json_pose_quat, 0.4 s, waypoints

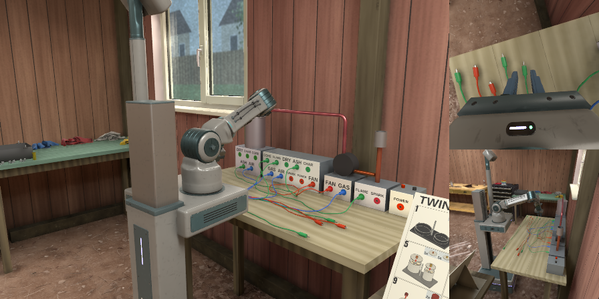R 503 412 65, 15 47 -87, 95 -31 -1, 26. Base. Camera -765 -890 522, 71 67 -19, 68 -73 -2
{"arm": {"position": [0.503, 0.412, 0.065], "rotation": [0.151, -0.785, -0.566, -0.202], "gripper": 0.026}, "base": [0.000, 0.000, 0.000]}

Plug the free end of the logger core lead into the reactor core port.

{"arm": {"position": [0.499, 0.422, 0.054], "rotation": [0.154, -0.775, -0.580, -0.200]}}
